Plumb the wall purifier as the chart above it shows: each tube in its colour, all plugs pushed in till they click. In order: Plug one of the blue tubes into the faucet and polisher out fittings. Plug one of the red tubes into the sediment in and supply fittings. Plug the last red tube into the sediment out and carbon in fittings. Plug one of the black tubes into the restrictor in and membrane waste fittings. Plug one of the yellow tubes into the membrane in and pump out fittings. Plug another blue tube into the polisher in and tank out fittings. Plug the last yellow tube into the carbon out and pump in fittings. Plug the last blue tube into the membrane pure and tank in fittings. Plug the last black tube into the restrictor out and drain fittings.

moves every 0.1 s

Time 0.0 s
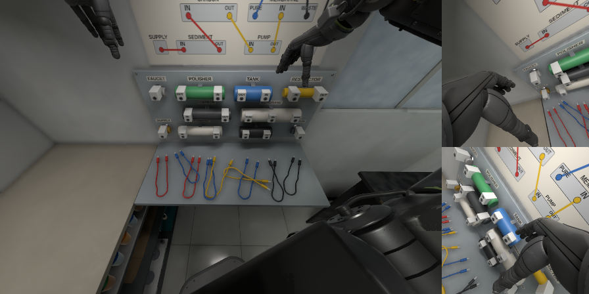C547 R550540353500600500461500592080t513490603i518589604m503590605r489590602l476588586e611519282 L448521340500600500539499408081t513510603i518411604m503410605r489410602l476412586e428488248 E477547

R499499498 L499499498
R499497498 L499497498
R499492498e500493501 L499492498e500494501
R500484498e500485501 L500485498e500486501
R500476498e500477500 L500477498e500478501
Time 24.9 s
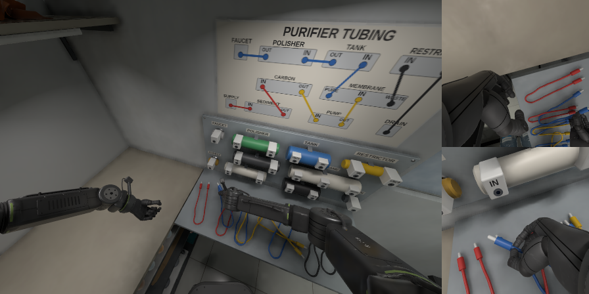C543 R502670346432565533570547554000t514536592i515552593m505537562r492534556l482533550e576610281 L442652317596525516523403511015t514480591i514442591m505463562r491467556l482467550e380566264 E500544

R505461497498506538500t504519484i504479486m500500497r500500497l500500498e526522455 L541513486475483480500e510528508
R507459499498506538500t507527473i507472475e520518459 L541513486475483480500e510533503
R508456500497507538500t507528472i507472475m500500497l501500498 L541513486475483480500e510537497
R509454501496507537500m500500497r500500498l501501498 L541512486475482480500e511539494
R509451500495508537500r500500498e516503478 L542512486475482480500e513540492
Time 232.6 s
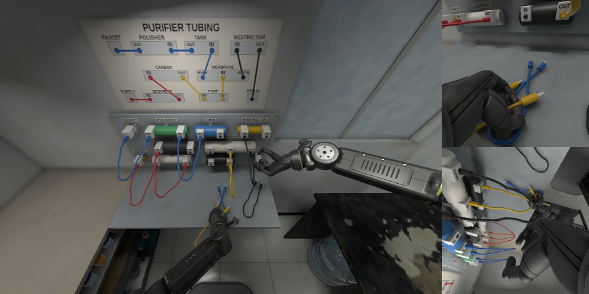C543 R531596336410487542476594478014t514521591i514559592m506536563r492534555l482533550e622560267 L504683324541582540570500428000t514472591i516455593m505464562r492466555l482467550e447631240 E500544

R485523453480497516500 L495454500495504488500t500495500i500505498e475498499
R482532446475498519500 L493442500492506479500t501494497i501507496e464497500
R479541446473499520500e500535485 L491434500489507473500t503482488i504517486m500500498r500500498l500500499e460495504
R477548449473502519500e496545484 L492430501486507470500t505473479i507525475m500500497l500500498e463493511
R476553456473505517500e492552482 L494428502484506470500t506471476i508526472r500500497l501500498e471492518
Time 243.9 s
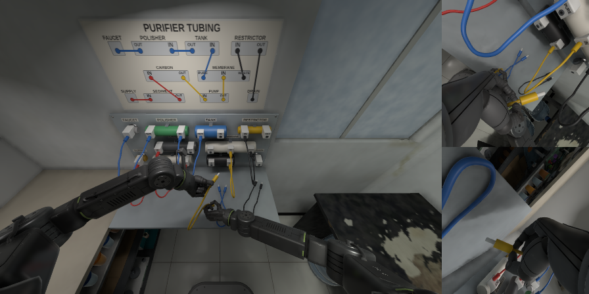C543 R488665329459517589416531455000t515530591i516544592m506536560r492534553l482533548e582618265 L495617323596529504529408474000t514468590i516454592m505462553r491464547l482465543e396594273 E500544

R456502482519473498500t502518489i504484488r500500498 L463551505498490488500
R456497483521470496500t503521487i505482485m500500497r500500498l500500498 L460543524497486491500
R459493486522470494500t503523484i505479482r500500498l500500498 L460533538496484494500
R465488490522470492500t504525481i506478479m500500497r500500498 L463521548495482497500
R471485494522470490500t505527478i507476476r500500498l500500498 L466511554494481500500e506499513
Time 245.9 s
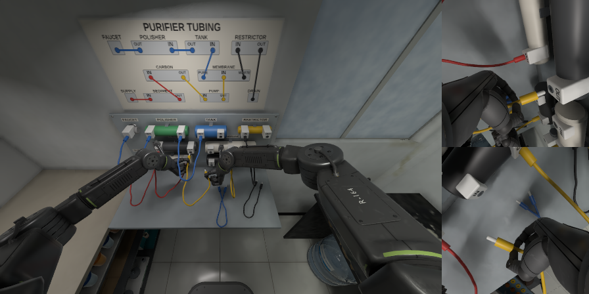C543 R486648351412547494547588508000t515532590i516546591m506537553r491536547l482535543e564572307 L466633362586522547525403500000t514468590i516454592m506462553r491464547l482465543e399594275 E500544

hold
R505500502502499498500
hold
hold
hold
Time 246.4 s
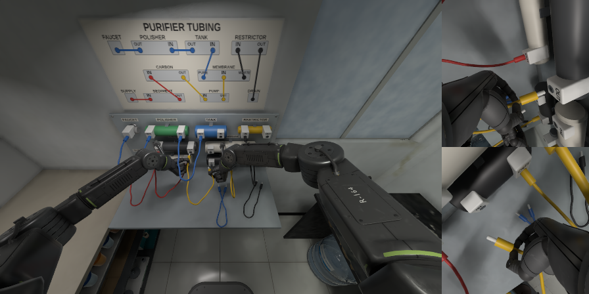C543 R489649354414552494550585513000t515532590i516546591m506537553r491536547l482535543e564571307 L466633362586522547525403500000t514468590i516454592m506462553r491464547l482465543e399594275 E500544

hold
hold
L503498499
hold
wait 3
L501499502497500500500
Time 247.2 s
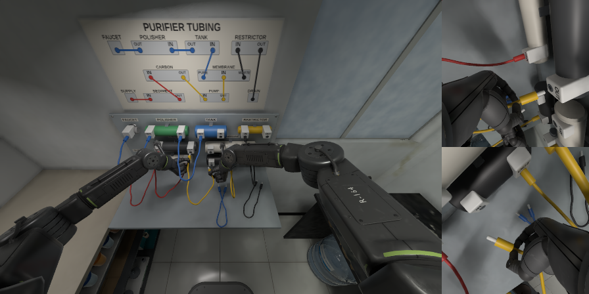C543 R489649354414551494550585513000t515532590i516546591m506537553r491536547l482535543e564571307 L466632362586522547525403500000t514468590i516454592m506462553r491464547l482465543e399594275 E500544

L501499504494500500500
L501499506494500500500
L501499506496500500500
L501499506
L501499505
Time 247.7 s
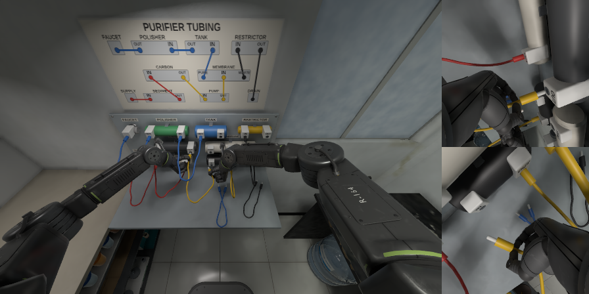C543 R489649354414551494550585513000t515532590i516546591m506537553r491536547l482535543e564571307 L466633364586525545525403506000t514468590i516454592m506462553r491464547l482465543e401594278 E500544

L501498505
L501499505
hold
hold
hold
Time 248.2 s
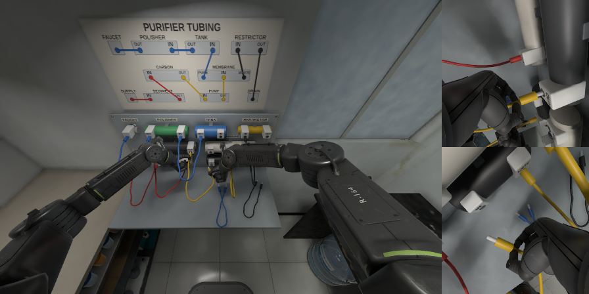C543 R489649354414551494550585513000t515532590i516546591m506537553r491536547l482535543e564571307 L466633366586525545525403506000t514468590i516454592m506462553r491464547l482465543e403594280 E500544

hold
L501499505500500503500
L501498509499500506500
L501498511500500510500
L501498512500500510500
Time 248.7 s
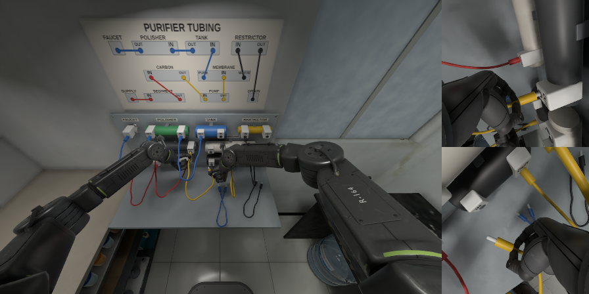C543 R489649354414552494550585513000t515532590i516546591m506537553r491536547l482535543e564571308 L466632369584529545530405507000t514467589i516454592m506462553r491464547l482465543e404593283 E500544

L501498512500500503500
L501497512500500495500
L501498512500500498500
R500501502 L501499513501500504500
L500499513501500502500t506476480e505495508
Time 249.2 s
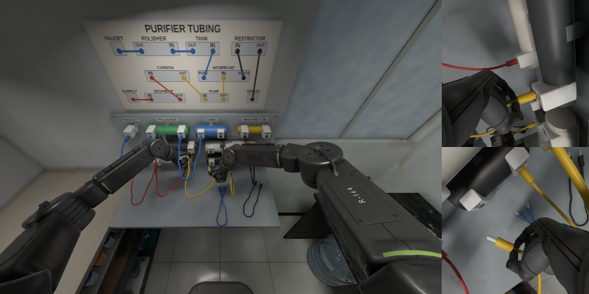C543 R489649355414552494551585513000t515532590i516546591m506537553r491536547l482535543e564572309 L466632372584532545532406507000t514466588i516453591m506462553r491464547l482465543e407593286 E500544

L500500510501500495500e503499503
L499499510501500492500e502501501
hold
hold
hold
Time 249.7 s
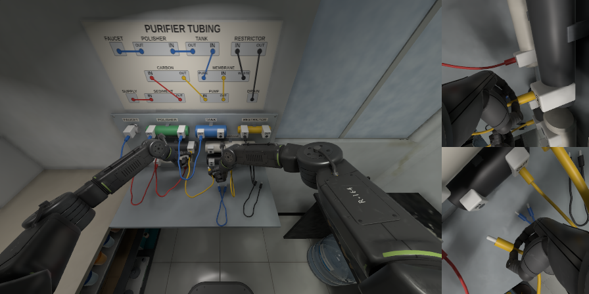C543 R489648355414551494550585513000t515532590i516546591m506537553r491536547l482535543e563572310 L467632372585527545527404507000t514466588i516452590m506462553r491464547l482465543e406593286 E500544

hold
R495503498501508499500 L500500504i507528478
R490507494502517498500 L498499498t504483489i505522485m500500502r500500501l500500501
R489515496501526499500e490494502 L489497492t501499499i501505497m500500505r500501503l501501505
R491521501500530500500e488509499 L478493484t500511502i499491501m500501509r501503506l500501504
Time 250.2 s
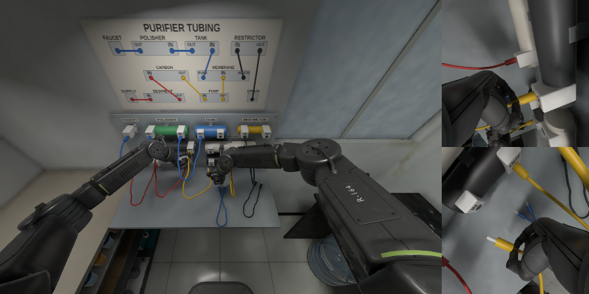C543 R486651354415553508553584507000t515532590i516546591m506537553r491536547l482535543e562569309 L466632370585527545527404507000t514467589i516453591m506462555r491464548l482466544e404593283 E500544

R497524509499527502500e488522496 L469487470500502500500t500513501i498488500r500502507l500501505
R501522516499522502500e487526494 L465482456501504499500t500513502i498488501
R504515519 L467475450502510497500t500506500i499495500l501501502
R504508519500507501500 L469468450503515495500t500501500i500499500
R504503514 L474464451502521491500l501500501
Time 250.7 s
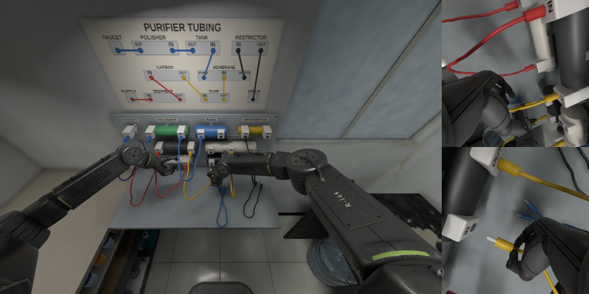C543 R486659360420552530551585491000t515532590i516546591m506537553r491536547l482535543e558577307 L453625355589524539525403503015t514480591i514441591m505463562r491467555l482467549e390587269 E500544

L480463451501524487500
L488463452499526483500
R501499500 L493463454497526480500
L497465461496523480500
L498470470495519482500e497495497
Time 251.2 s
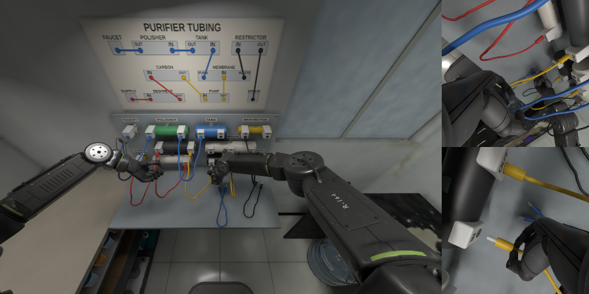C543 R487659362420551531551586491000t515532590i516546591m506537553r491536547l482535543e556579306 L448610335600503508504400500015t514480591i514441591m505463562r491466555l482467550e382581259 E500544

L499480481497513487500e499496501
Le500498502
hold
hold
L501498498
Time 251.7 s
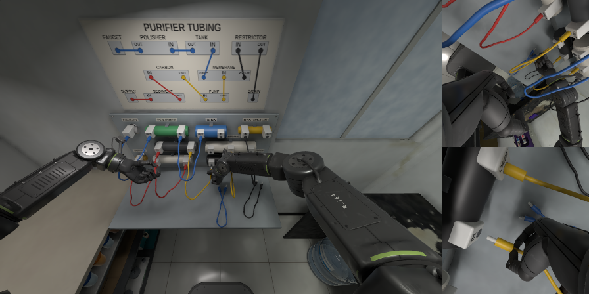C543 R487659362420551531551585491000t515532590i516546591m506537553r491536547l482535543e556579306 L447604330600492497492400503015t514480591i514441591m505463562r491466555l482467550e381579258 E500544

hold
hold
R502499502501499495500
R503499505502498491500
R503499506502497490500
R502499506501498492500
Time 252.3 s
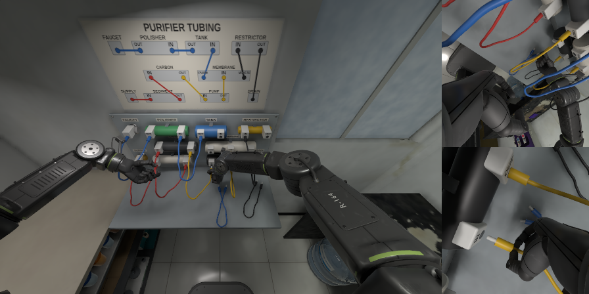C543 R487659364422555530556583492000t515532590i516546591m506537553r491536547l482535543e553578306 L447604330600492496492400503015t514480591i514441591m505463562r491466555l482467550e381579258 E500544

R502499506
R501499505
R501499506
R501499505
R501499503
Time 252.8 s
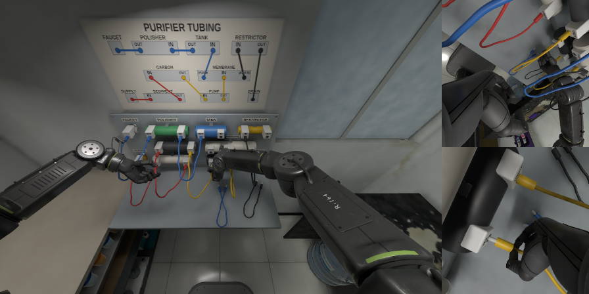C543 R487659366425559530560579493000t515532590i516546591m506537553r491536547l482535543e550579306 L447604330600492496492400503015t514480591i514441591m505463562r491466555l482467550e381579258 E500544

R501499502501500500500
R502499501
hold
hold
hold
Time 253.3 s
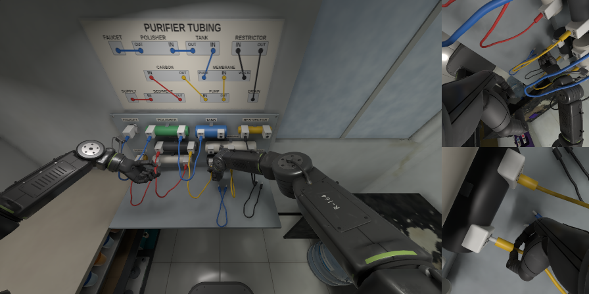C543 R487660367425559530560579494000t515532590i516546591m506537553r491536547l482535543e550579306 L447604330600492496492400503015t514480591i514441591m505463562r491466555l482467550e381580259 E500544

hold
R501496501501502500500
R501494502503504499500
R501494505504506497500
R501496508506507494500
